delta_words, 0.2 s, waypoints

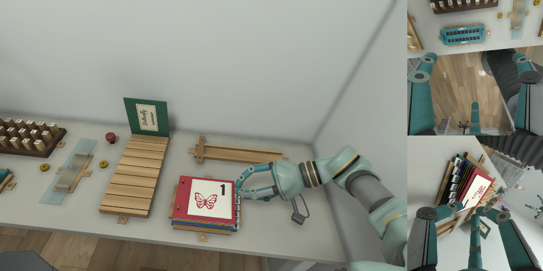R 124 502 310, -84 53 7, -53 -84 5, 20, tips 0 -34 145, 9 5 147, -8 5 147. L -608 267 289, 0 100 0, 95 0 32, 142, tips 0 82 147, 71 -41 147, -71 -41 147. Base. Camera 595, 4 71 70, 100 -5 0

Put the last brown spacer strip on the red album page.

R left 23 up 7 away 53 tipnear 1 tipright 21 open 1t500499501i500500500m500500500 L right 0 tipaway 0 B500500500
